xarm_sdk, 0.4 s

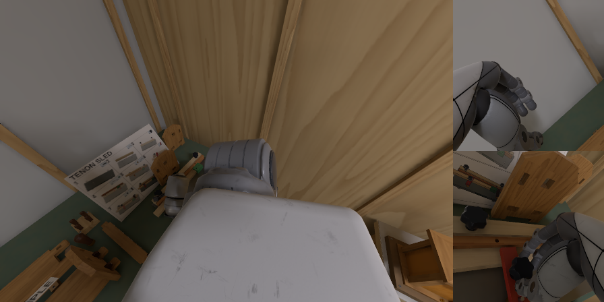R 355 -425 903, 0 0 -100, 51 -86 0, 24, tips 15 32 133, 27 74 136, 6 69 135, -11 46 61. L 693 118 1202, 33 -23 -91, -75 52 -41, 32, tips 15 -27 134, 25 -75 135, 7 -74 135, -11 -75 131. Base. Head -81 46. Camera 67 -80 1590, 11 -69 -72, -99 -16 0
right.set_servo_cartesian([355.5, -424.8, 902.8, -179.8, -0.1, 30.6])
right.set_gripper_position(196)
right.move_thumb(15.5, 31.5, 133.4)
right.move_index(27.2, 74.4, 136.0)
right.move_middle(6.2, 68.9, 134.6)
right.move_ring(-10.6, 46.3, 60.5)
left.set_servo_cartesian([692.5, 118.2, 1202.4, -156.1, 0.1, -124.8])
left.set_gripper_position(259)
left.move_thumb(14.6, -26.7, 134.3)
left.move_index(24.6, -74.8, 135.1)
left.move_middle(6.8, -74.3, 135.0)
left.move_ring(-11.4, -75.2, 131.1)
base.move(0.0, 0.0, 0.0)
head.move(-81.1, 45.8)

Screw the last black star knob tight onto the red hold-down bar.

right.set_servo_cartesian([355.2, -423.5, 903.1, -179.7, -0.1, 26.6])
right.set_gripper_position(80)
right.move_thumb(15.5, 41.6, 131.4)
right.move_index(26.3, 67.4, 135.0)
right.move_middle(6.2, 64.9, 133.6)
right.move_ring(-10.6, 46.6, 60.6)
left.set_servo_cartesian([692.3, 118.0, 1202.3, -156.0, 0.1, -124.8])
left.move_thumb(14.9, -27.2, 134.3)
base.move(0.0, 0.1, 0.0)
head.move(-81.0, 45.9)
